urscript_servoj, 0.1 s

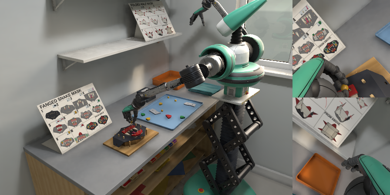R joints 106 53 -53 80 -104 104 -164, 508 -333 570, 0 0 -100, 99 10 0, 96, tips 15 -12 123, 21 106 124, 4 106 125, -13 107 122, -28 104 102. L joints 75 106 -104 103 84 -22 7, 355 550 103, 1 -2 -100, -99 -12 -1, 8, tips 15 -34 124, 24 -56 126, 6 -57 125, -10 -42 56, -22 -42 51. Torso joints 351. Base. Camera -637 1414 827, 65 -65 -40, -71 -70 -2
servoj([1.8486, 0.9292, -0.9308, 1.3909, -1.8085, 1.8085, -2.8628]) # right
rq_move(0) # right
set_thumb([0.015, -0.012, 0.123]) # right
set_index([0.021, 0.106, 0.124]) # right
set_middle([0.004, 0.106, 0.125]) # right
set_ring([-0.013, 0.107, 0.122]) # right
set_little([-0.028, 0.104, 0.102]) # right
servoj([1.3104, 1.8503, -1.8118, 1.7944, 1.4672, -0.3900, 0.1196]) # left
rq_move(234) # left
set_thumb([0.015, -0.034, 0.124]) # left
set_index([0.024, -0.056, 0.126]) # left
set_middle([0.006, -0.057, 0.125]) # left
set_ring([-0.010, -0.042, 0.056]) # left
set_little([-0.022, -0.042, 0.051]) # left
set_torso([0.351])
set_base([0.000, 0.000, 0.0000])

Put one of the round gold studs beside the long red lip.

servoj([1.8488, 0.9307, -0.9301, 1.3924, -1.8078, 1.8090, -2.8627]) # right
servoj([1.2975, 1.8305, -1.8301, 1.7786, 1.4483, -0.3588, 0.1383]) # left
rq_move(255) # left
set_thumb([0.017, -0.046, 0.120]) # left
set_index([0.022, -0.049, 0.123]) # left
set_middle([0.006, -0.053, 0.123]) # left
set_ring([-0.010, -0.042, 0.057]) # left
set_little([-0.021, -0.041, 0.052]) # left
set_base([0.000, 0.000, 0.0002])
